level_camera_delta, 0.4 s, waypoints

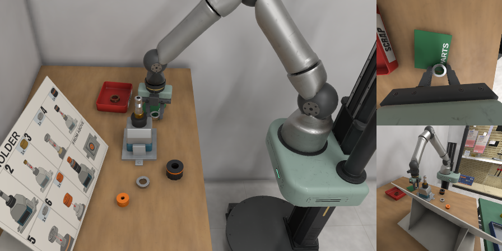R -61 850 961, 0 100 0, 100 0 -4, 35. Camera 868, 5 68 73, 100 -7 0

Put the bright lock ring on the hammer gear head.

R498438491500500500490
